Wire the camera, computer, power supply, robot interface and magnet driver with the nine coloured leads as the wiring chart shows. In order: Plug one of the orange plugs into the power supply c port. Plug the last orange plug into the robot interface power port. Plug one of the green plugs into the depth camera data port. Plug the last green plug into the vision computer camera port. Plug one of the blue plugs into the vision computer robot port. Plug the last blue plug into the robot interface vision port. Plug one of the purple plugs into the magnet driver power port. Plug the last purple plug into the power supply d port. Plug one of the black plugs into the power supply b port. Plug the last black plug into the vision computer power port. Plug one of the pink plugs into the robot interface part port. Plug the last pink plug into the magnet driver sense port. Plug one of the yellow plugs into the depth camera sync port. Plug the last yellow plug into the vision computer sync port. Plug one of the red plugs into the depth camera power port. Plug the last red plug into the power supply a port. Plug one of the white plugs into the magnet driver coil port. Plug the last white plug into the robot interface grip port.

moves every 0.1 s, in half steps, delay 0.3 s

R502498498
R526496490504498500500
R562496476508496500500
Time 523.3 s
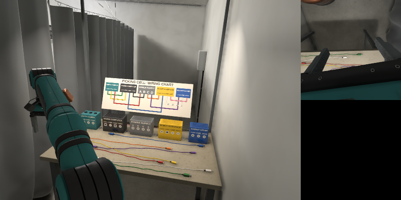C519 R396606433500600500400500501110

R600496461512494500500
R624496453516492500500
R632498451516492500500
R634498450518492500500
R634498450518492500500
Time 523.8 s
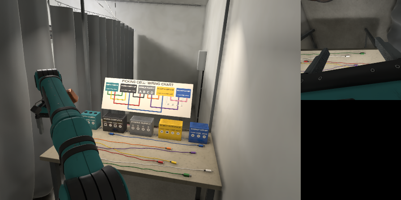C519 R406606429500600504400500498110

R634496450518490500500
R634496450518490500500
R634498449518490500500
R635498447518492500500
R635498448518492500500
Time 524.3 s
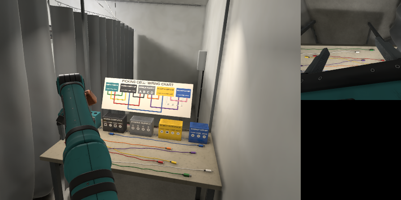C519 R434606419498599516400500492110

R629496452516492500500
R619496456514492500500
R611496458514492500500
R601496461514494500500
R595498463512494500500
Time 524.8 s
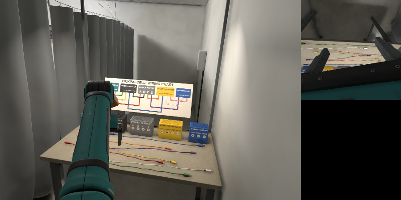C519 R461605409495596528401499485110

R591498467512496500500
R589498469510496500500
R585498469510496500500
R565498476508496500500
R539496485
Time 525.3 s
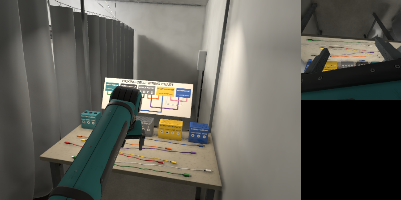C519 R481605401492593536402499481110

hold
hold
hold
hold
hold
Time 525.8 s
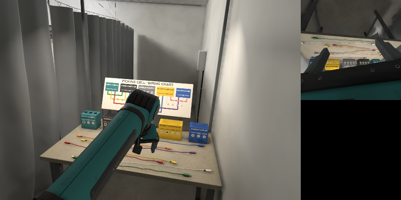C519 R491605398491591540402500478110

hold
R502498500
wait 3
B501500500
B506501500
B515503500
B525506500
B535508500
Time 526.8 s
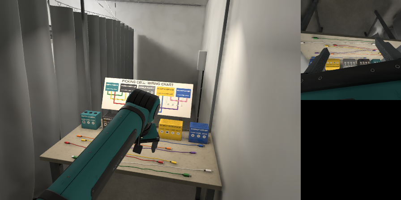C519 R492605398491591540402500479110

B543509500
B550511500
B556512500
B561513500
B565514500
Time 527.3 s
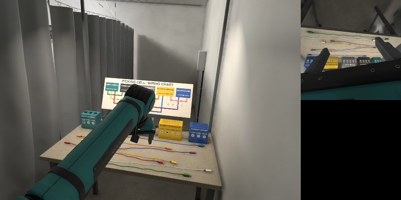C519 R488605415491591540402500479110

B568515500
B568515500
B567514500
B565514500
B562513500
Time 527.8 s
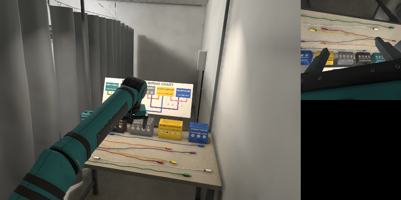C519 R481605450491591540402500479110

B557512500
B550511500
B543510500
B535508500
B526505500
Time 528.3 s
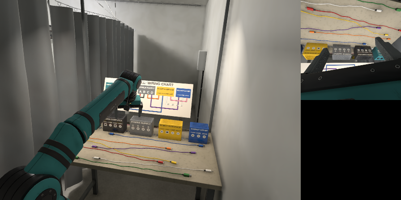C519 R474605483491591540402500479110

B516503500
hold
hold
hold
hold
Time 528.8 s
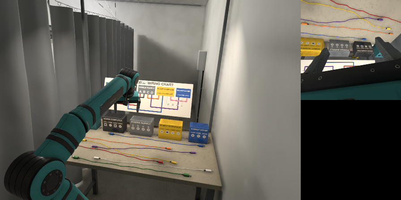C519 R471605497491591540402500479110

hold
hold
E501502
E508517
E520545
E536580
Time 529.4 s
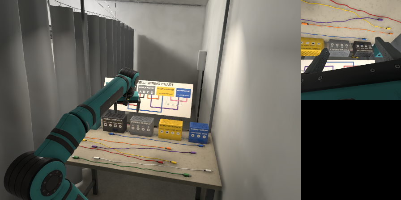C519 R471605497491591540402500479110

E550610
E559630
E560634
E555622
E543596
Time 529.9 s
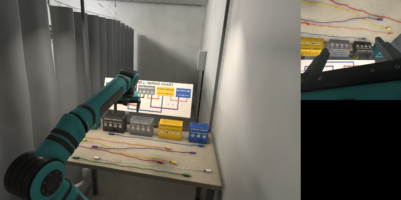C519 R471605497491591540402500479110

E527561
hold
hold
hold
hold
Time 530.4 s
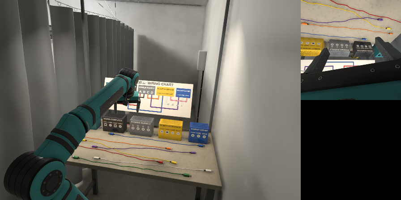C519 R471605497491591540402500479110

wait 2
R475528501506486501460
R451556502510472502460
R428582502515462506460
R419592500515458506478
R413596500516456508500
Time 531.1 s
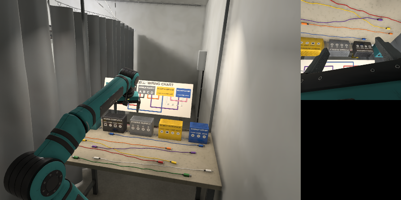C519 R470606497490591540403500477103

R411598500516454509500
R411596499517452511500
R413596499515452513500
R413596497514454514500
R411596497512454514500
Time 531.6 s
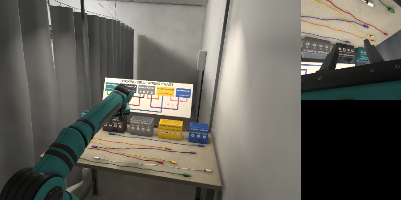C519 R454624498475586545413500450060

R409596497512454513500
R407594497511454514500
R404590496512454516500
R402586494511454517500
R399582493508452519500
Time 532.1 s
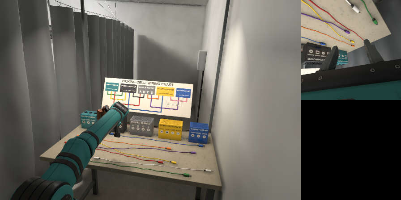C519 R436644497453579541434500425060

R397578493507454519500
R399570494504456518500
R406558493504460516500
R435538495504472511500
hold
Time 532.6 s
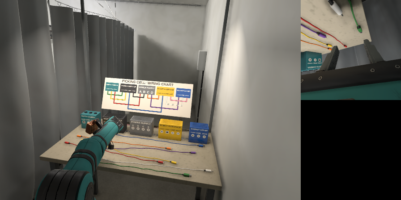C519 R416662496434570527462500407060

hold
hold
hold
R476520503498500500466
R455540507
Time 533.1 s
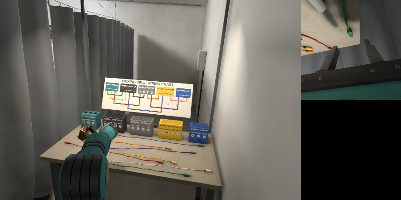C519 R403670496425564516480500402060

R445556509
R453554510
R467546507
R478536502
R488524500
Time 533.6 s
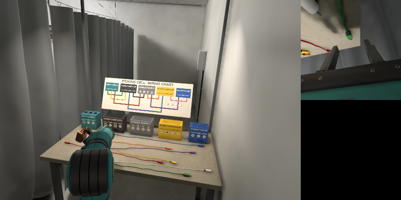C519 R398675496425564515480499402056

hold
hold
R500500498500500500474
hold
R500498500
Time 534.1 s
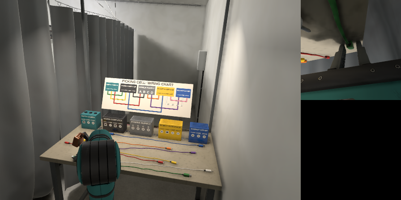C519 R393682498425564515480499402026

hold
hold
hold
R500498498500500500513
hold
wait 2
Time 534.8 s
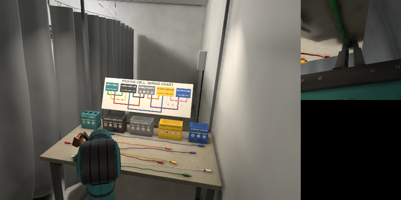C519 R393682498425564515480499402012

R500492500
R498460509502500498500
R497424523501498494534
R492402551498498490500
R488400578497498484500
R484414605496498482500
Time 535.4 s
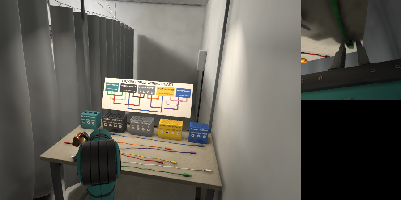C519 R393681498425565515480499402025

R481432620496498480500
R479454632497498482500
R477474637497498482500
R476494641497498482500
R477512641496498480500
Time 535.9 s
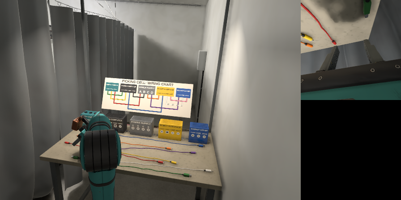C519 R390663514432572513481500402059

R476530636498498480500
R479542632499498482500
R480548621499498484500
R485548604500498486500
R491534568500500490500
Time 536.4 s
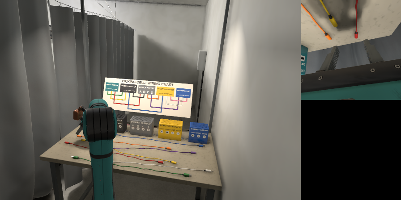C519 R386662543443581509483499401059

R495518533
hold
R500498500500500500500
hold
hold
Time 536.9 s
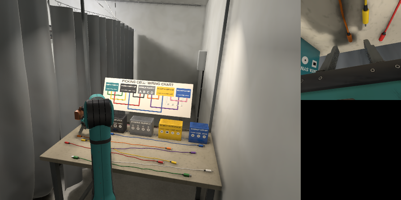C519 R382671562450587508484499401059

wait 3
R501496496
hold
hold
R502496498
hold
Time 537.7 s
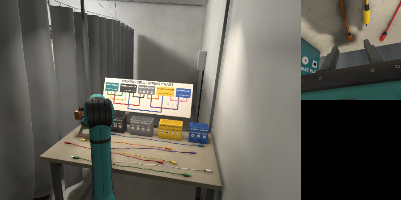C519 R382671563450587508484499401059

hold
R488520502502504500466
R477542506502508500500
R471556507
R472554505500506500500
R478542504
R484532503
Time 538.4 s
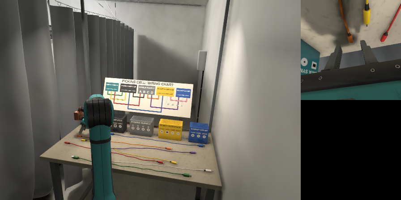C519 R381673563451587509482500402034

R490518500
hold
hold
R502498498500500500474
hold
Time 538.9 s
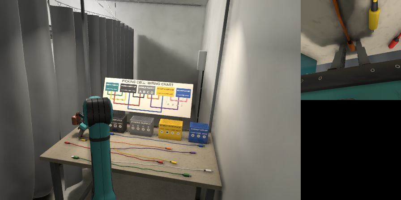C519 R376682564451587510480500402025

hold
hold
hold
hold
R506468499500506500500
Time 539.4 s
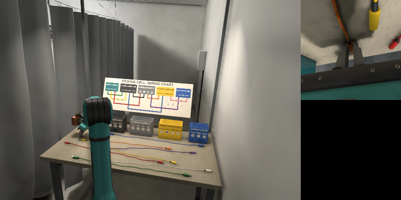C519 R376683564451587510480500402012

R514440499500516500500
R542414497502528500500
R573408495502540500500
R602420492502546499500
R621438489500550500500
R632456489500550500500
R638470487502550499500
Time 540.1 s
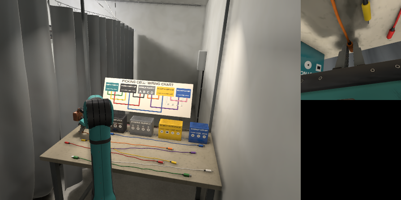C519 R381672564453587516467500406012

R642482486501550497500
R643488486500550497500
R643494485500552497500
R643496485500552497500
R645498483500552497500
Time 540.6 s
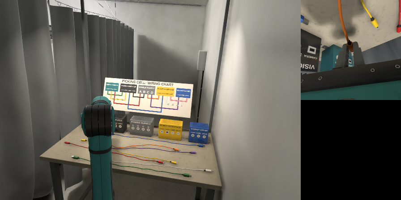C519 R408663562461586532436500423012

R645498483501552498500
R645500484501552498500
R645502483501550498500
R645502484499550497500
R646506483499550497500
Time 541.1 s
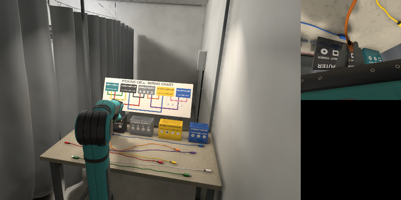C519 R437662559475587544413500451012

R646508482499552498500
R643512484500552498500
R638520497500552498500
R627528516500550498500
R596532538498540498500
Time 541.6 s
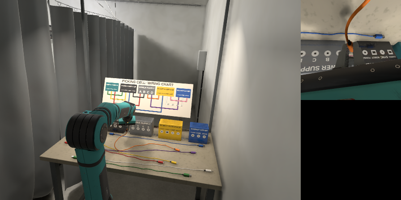C519 R467663556492587549401499485012

R561530550500530498500
R531520540500518498500
R512512522
hold
hold
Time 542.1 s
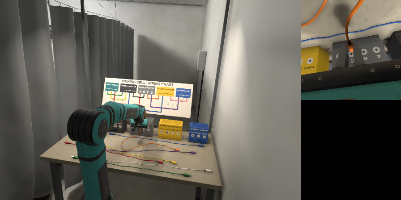C519 R490668560508587549401500516012

hold
hold
hold
hold
R498498498
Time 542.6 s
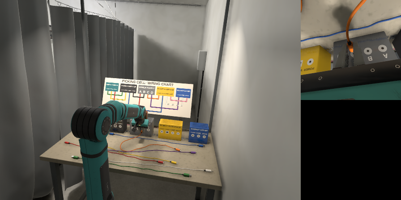C519 R491670563510587549402500520012

hold
hold
hold
R502498508
R503496516
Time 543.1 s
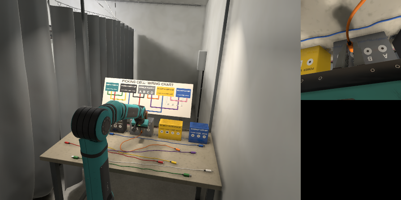C519 R491670563510587549402500520012

R504496522
R504496522
R504498518
R503498516
R503498516
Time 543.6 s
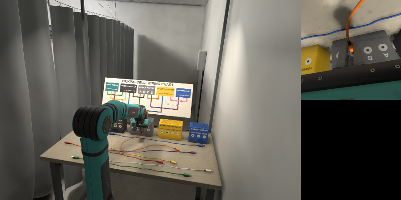C519 R492670565510587549402500520012

R503498516502500500500
R504498518
R504498520
hold
hold
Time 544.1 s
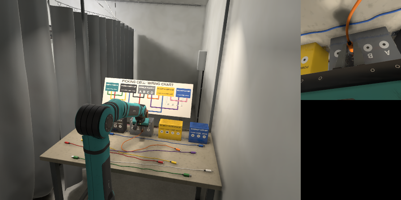C519 R492670568510587548402500520012

R501498506
R500498502
R500498498
R499498494
hold
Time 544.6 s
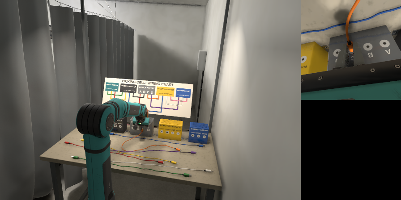C519 R493670569510588547402500520012

hold
hold
R499496496500500500510
hold
hold
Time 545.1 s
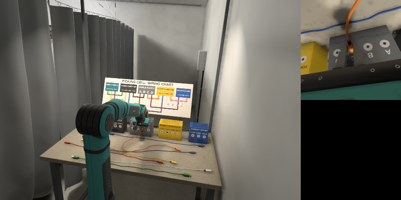C519 R493670569510586549402500520012

hold
R502486491500504500500
R506464480500510500500
R514452470500520500500
R525456464500532500500
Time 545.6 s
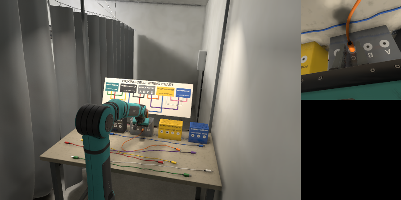C519 R493670569510586549402500520022

R532470463500540500500
R537480463500546500500
R540486464500548500540
R540490462500548500540
R541492462499548498540
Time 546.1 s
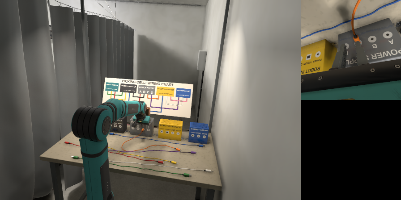C519 R496663564517587547406500535022

R542494462499548498528
R542494462499548498500
R541496462500548500500
R540496461500548500500
R540498461500548500500
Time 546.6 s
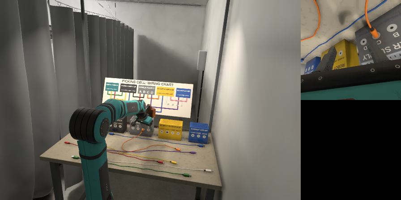C519 R504661556532587538424499565073

R541498461498548499500
R540498462498548499500
R541498461499548497500
R539500461499548497500
R540500460500548500500
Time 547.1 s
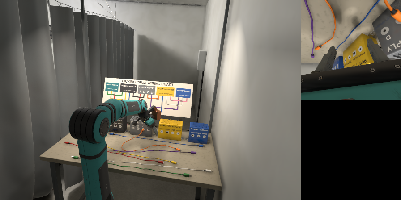C519 R513661549543587525450499587073

R538500460500548500500
R539500460500548500500
R537500462498548500500
R536500462498548500500
R535500461498548498500
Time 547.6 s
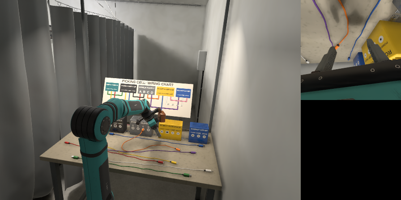C519 R521661541549587509482499598073

R529500467498538498500
R518498478500524498500
R508496489
R501496496500504500500
hold
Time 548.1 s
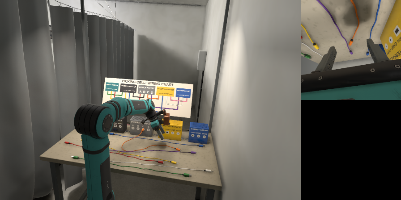C519 R529662533549587492516500599073

hold
R532518497500516500460
R566540494500532500460
R593560493500544500460
R600566492498548501474
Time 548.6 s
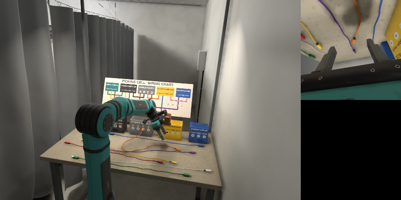C519 R530662532549587490521500598073

R586568486499546498500
R571570482499540498500
R549564481499526498500
R530552484
R515530490
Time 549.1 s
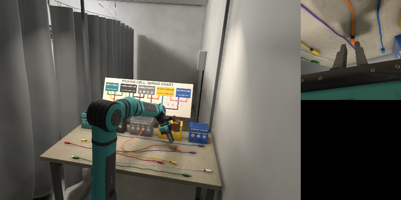C519 R546673531544587477547500589019

hold
R499502496
R498500497500500500480
hold
hold
